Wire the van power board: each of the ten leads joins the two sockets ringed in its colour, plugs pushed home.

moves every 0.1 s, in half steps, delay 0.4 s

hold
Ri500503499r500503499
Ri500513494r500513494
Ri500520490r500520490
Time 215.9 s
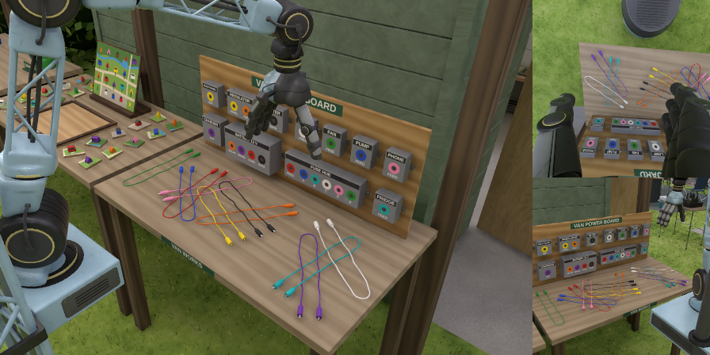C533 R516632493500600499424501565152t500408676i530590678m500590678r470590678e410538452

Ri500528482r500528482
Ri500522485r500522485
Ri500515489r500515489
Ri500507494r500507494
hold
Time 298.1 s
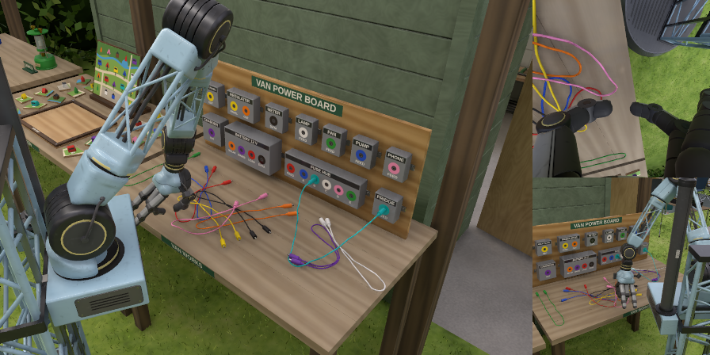C533 R425729548481598504417486446026t500474658i530625657m500524660r470624657e468563491

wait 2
R501512499t500496500m500504500
R500524500t500493500m500507500
R500530500t500489500m500510500
R499530499t500488505m500511505
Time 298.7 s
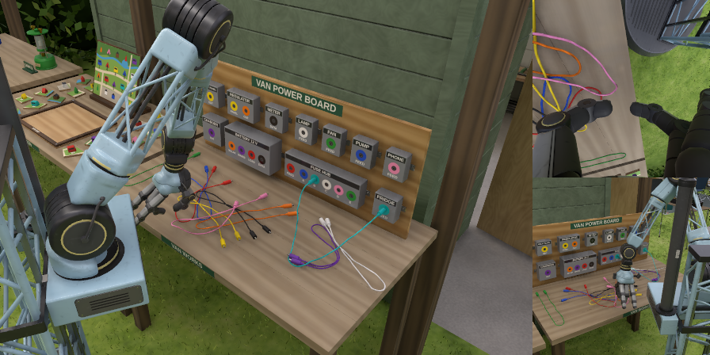C533 R425729548480598504417486446026t500474658i530625657m500524660r470624657e468563491

R497528497
R494526497
R490524492t500498502
R486522488
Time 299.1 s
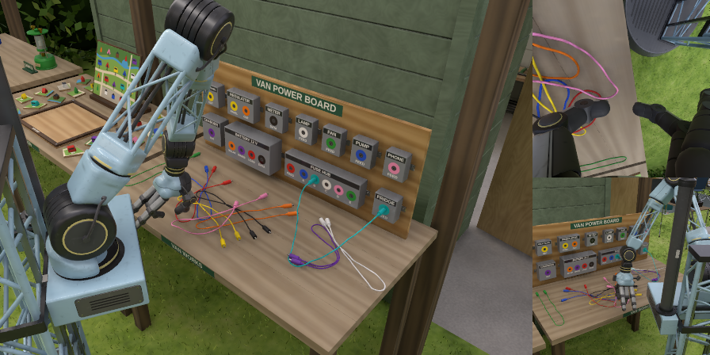C533 R425733548480598504417486446037t500469658i530625657m500530660r470624657e469565495

R481516485
R477510486
R478504485
R481498485
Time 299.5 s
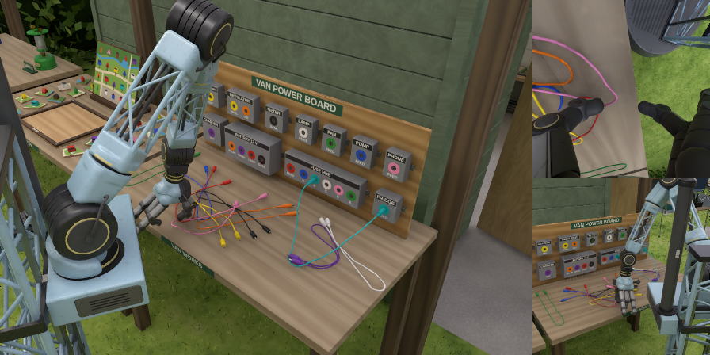C533 R424739548480598504417486446054t500460663i530625657m500537665r470624657e467568501

R489482491
R494466497t500502497m500499497
R499458499t500506495m500495495
R499458499t500510495m500492496
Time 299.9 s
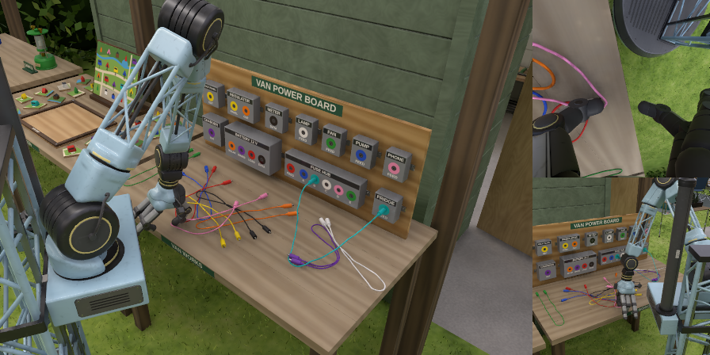C533 R420741544480598504417486446054t500460663i530625657m500537665r470624657e462567506

R500462500t500510497m500490498
R500468500m500494499
R500482500m500494500
R500494500t500504500m500496500
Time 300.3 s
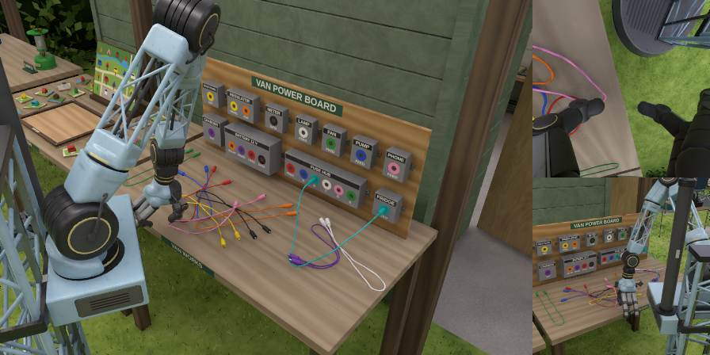C533 R418735543481598504417486446050t500462661i530625657m500536662r470624657e461563500

Rt500507498i500498502m500493497r500498502
Rt500499500i500501500m500499500r500501500
R504500502t500499499m500498499
R518496511t500505497i500498502m500487495r500498502
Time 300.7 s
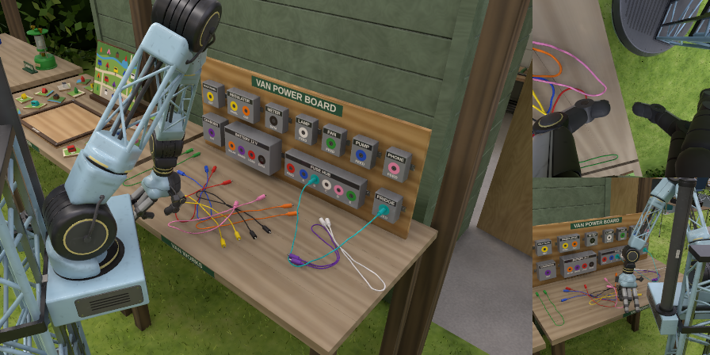C533 R418729543481598504417486446032t500471658i530625657m500527660r470624657e463560493

R539494522t500500501i500500499m500501501r500500499
R566492537500508500500t500500501i500501499r500501499
R585490549503520500500
R598486557504540499500i500504496r500504496
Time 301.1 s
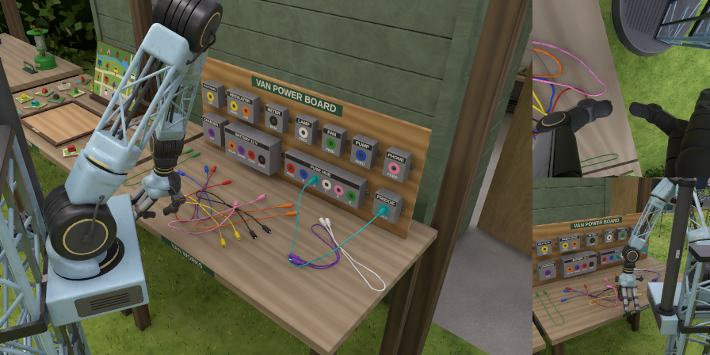C533 R418729544480598504417486446026t500474657i530625657m500523659r470625657e463560492

R602486559506556497500i500503497m500501500r500503497
R605486561506566497500
R606486560504570496500i500504497r500504497
R606484560506570495500
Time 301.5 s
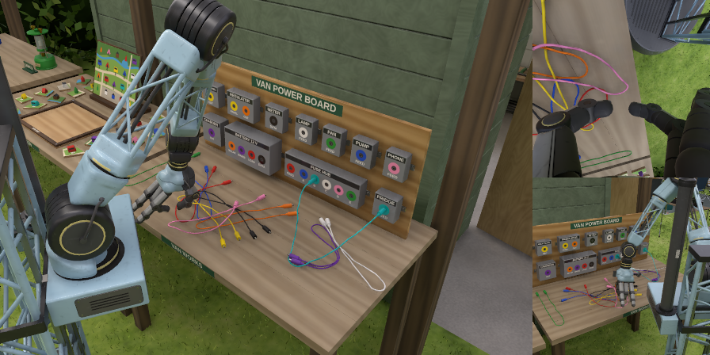C533 R431727551481598506414486451024t500475658i530622659m500523660r470622659e471563487

R605484561507570493500i500502498r500502498
R606486560505570493500
R606486560503570492500
R605488561503568492500
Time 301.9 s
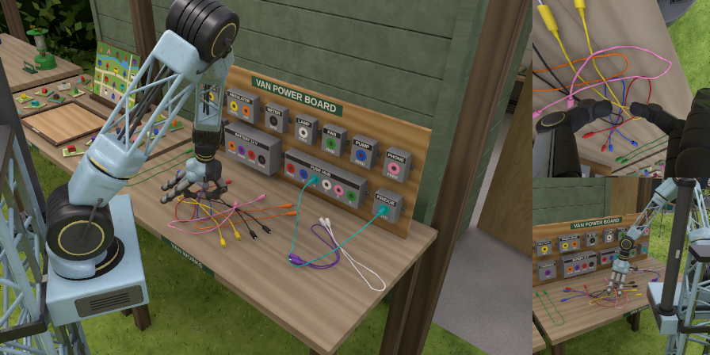C533 R453724563487598516401488494026t500474658i530623659m500523660r470622659e471562485

R602494561503564492500
R592518554502552493500e471524578
R576542545500536494500
R551558529500518494500
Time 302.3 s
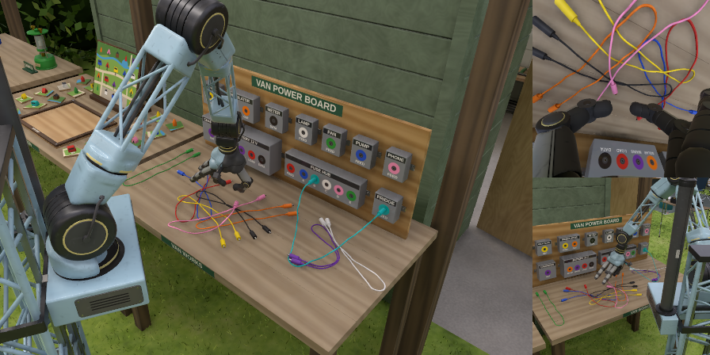C533 R476721576500597522410490543026t500474658i530625657m500523660r470625657e464561492

R529562514502506496500
R510552505
R500538503
R499518501
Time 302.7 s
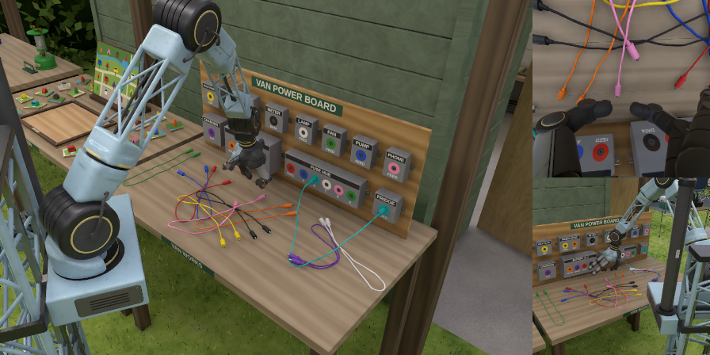C533 R496725587512597521433492574026t500474658i530625657m500523660r470625657e461566506

R499506499
hold
hold
R496510501
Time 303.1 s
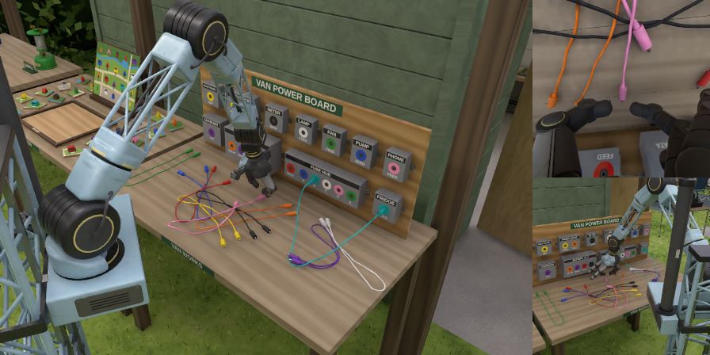C533 R500736590514597521435493576026t500474658i530625657m500523660r470625657e464574514

R494522503
R496532504
R497534506
R499530501500502500500
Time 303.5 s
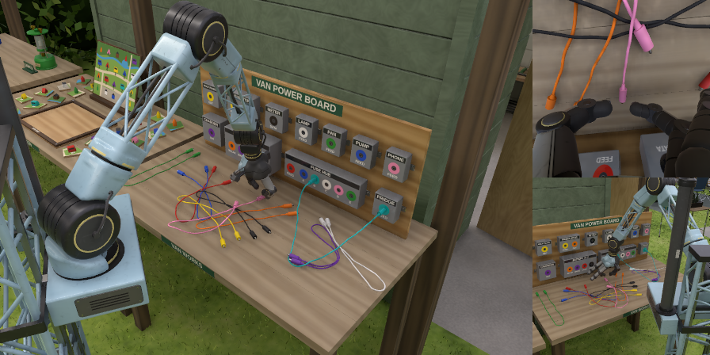C533 R500737590514597521435493575026t500474658i530625657m500523660r470625657e463574515

R499526501
R499518501
R500512500
R500508497
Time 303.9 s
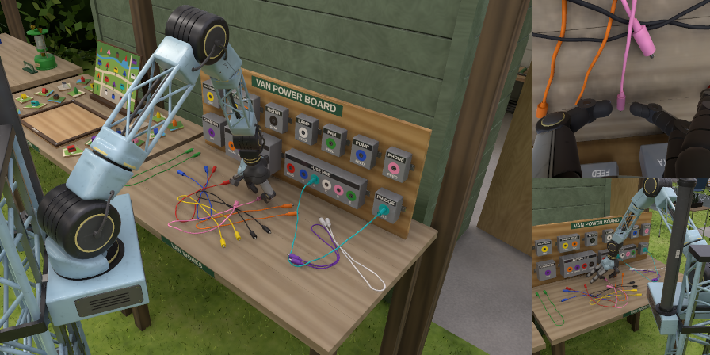C533 R499742590514597521435493575026t500474658i530625657m500523660r470625657e464578519

hold
hold
Rt500502502m500497500
Rt500503502m500495500
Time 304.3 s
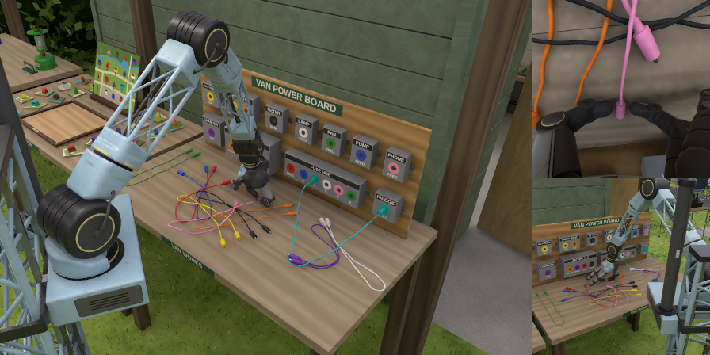C533 R499746591514597521435493576025t500474657i530625657m500523660r470625657e464580522

hold
Rt500503501m500495500
R497506503t500503501m500495500
Rm500495500
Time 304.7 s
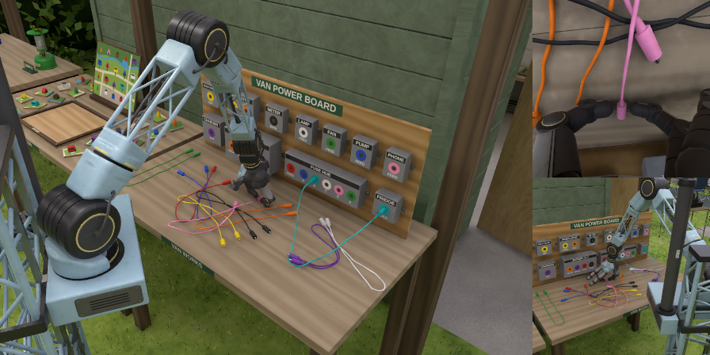C533 R499746590514597521435494576023t500476656i530625657m500522660r470625657e463580522

Rt500503501m500495500
Rt500503501m500495500
Rt500498501m500499500
Rt500501500i500498502m500496498r500498502
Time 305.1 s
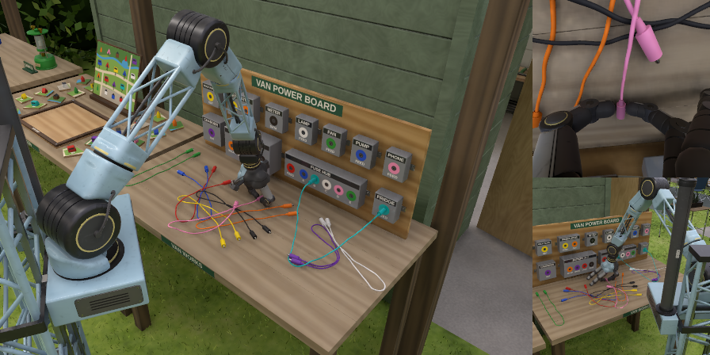C533 R499746590514597521435494576014t500479657i530625657m500516660r470625657e463580522

Rt500503498i500493506m500492495r500493506
Rt500506498m500489494
Ri500492506m500490494r500492506
Rt500506498i500492506m500490495r500492506
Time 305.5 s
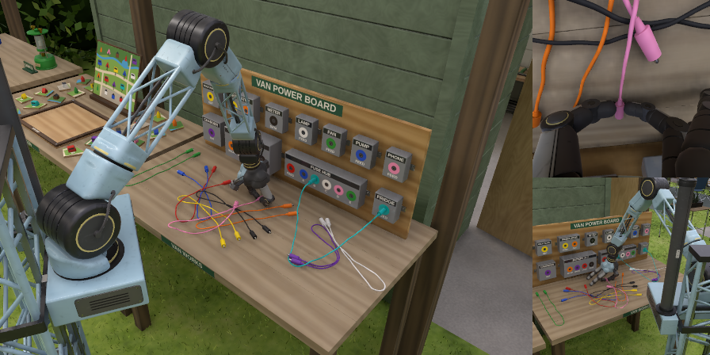C533 R499746591514597521435493576010t500480657i530625657m500514661r470625657e463580522

Ri500492506r500492506
Rt500506498i500492506m500490495r500492505
Rt500507498r500492505
R500498497t500512495i500492506m500481489r500493504
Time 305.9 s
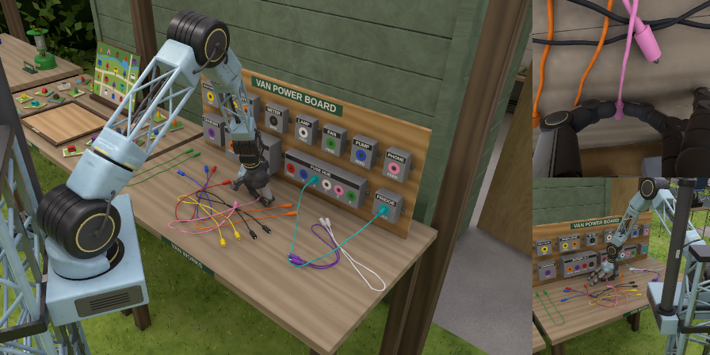C533 R499747591514597521435493576008t500480656i530618662m500512659r470617664e463580522

R501486499t500519490m500471479r500493504
R500466497t500521487i500492505m500467474r500493504
R497444497i500493505m500468476r500493503
R496422496t500518490i500492505m500472480r500492504
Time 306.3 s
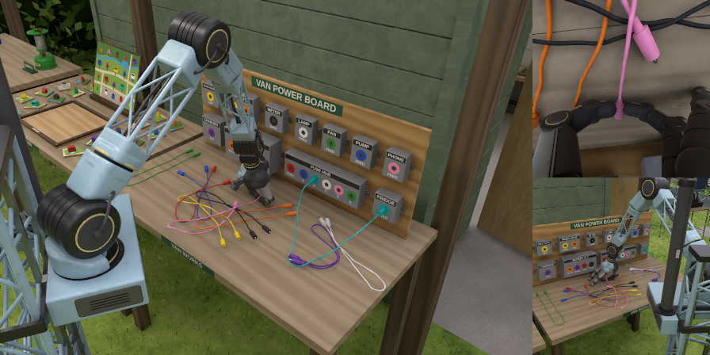C533 R499746591514597521435492576007t500481656i530616664m500512660r470607670e464580521

R493404490501498501500t500515492i500492505m500476485r500491504
R498410480505498506500t500511494i500495503m500481488r500491504
R511436471509498510500t500514492m500477485r500496502e528466418
R523460463509498513500t500516490m500474482r500500499e543482420
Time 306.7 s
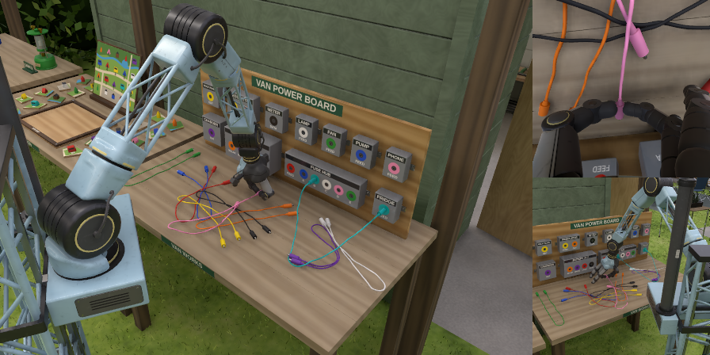C533 R498738590514597521435493576006t500482657i530608670m500512660r470598675e463576517

R526468463512496513500t500518489i500501499m500471479r500503499e548488419
R527472462512496513500t500521486i500502499m500467474e551496416
R530482462512498513500t500522486m500466473r500503499e556506419
R531492463513498515500i500500499e560514421
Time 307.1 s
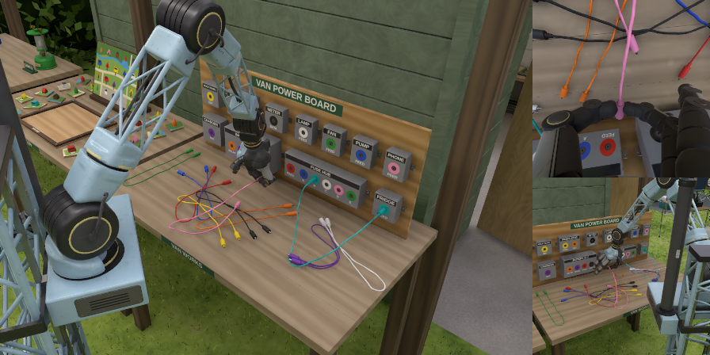C533 R499722586510596526435487575006t500482657i530602674m500512660r470591678e463565503

R533496462513496515500i500502499e560518421
R532496460512496513500i500502499e557522421
R534496461513498515500i500498501e558528418
R537498458515496516500i500502499e559534411
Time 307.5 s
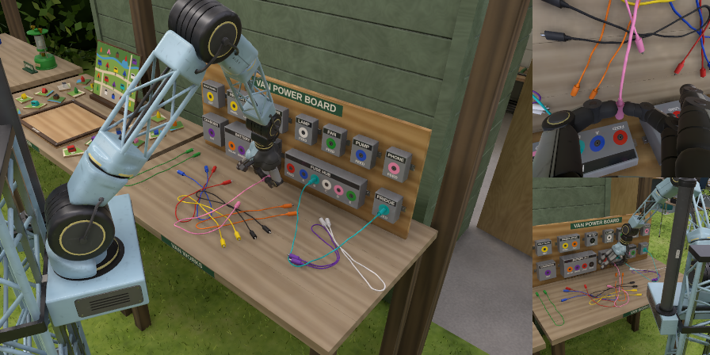C533 R505717578501594534435475572006t500483657i530604673m500512660r470594677e473564486

R540500452518496516500e559540411
R542500451518496516500i500502499e554540413
R549500441519496521500i500501499e554548408
R561502431523494525500e554560405
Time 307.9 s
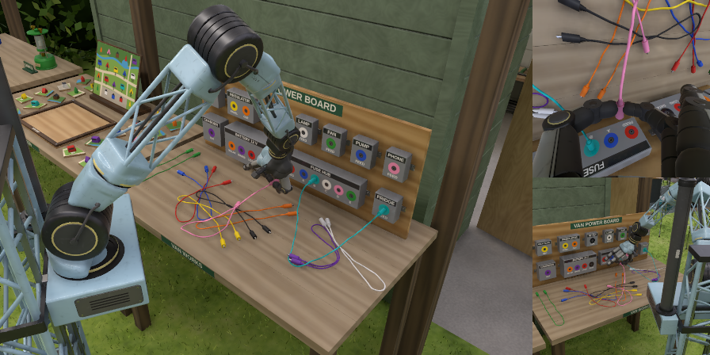C533 R511715570491590542437462567006t500483657i530603673m500512660r470594676e484568470

R573502423526494528500e557574402
R584502426527492530500e564594404
R592508446526492528500e566608427
R597516479520494525500
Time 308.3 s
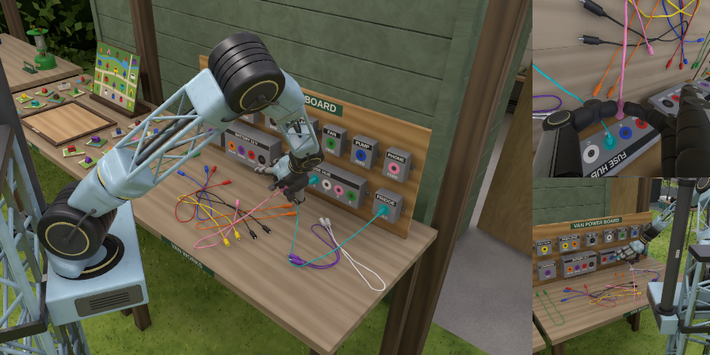C533 R521715559478582553441446559006t500483657i530605672m500512660r470595676e495576452

R587520515512496516500
R570520539
R553518546501500501500
R540516544
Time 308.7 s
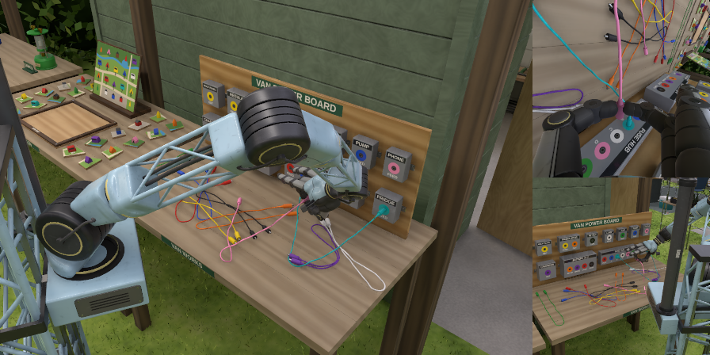C533 R539715545460565565451425544006t500483657i530603674m500512660r470595676e507594433

R531514537
R523508528t500519487m500468476r500498501
R515504519500502500500t500516490i500502499m500473481r500494502
Rt500513492i500501500m500477486r500493503
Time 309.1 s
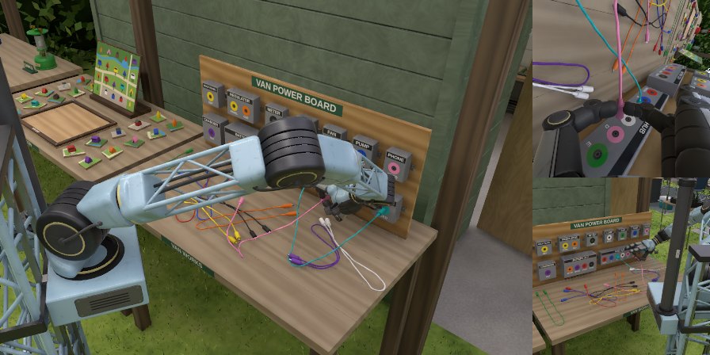C533 R553719552455560567454421540006t500483657i530603674m500512660r470595676e516610438

Rt500510494i500502499m500482489r500495502
Ri500503498r500501500
R500500500r500504498
Ri500503498
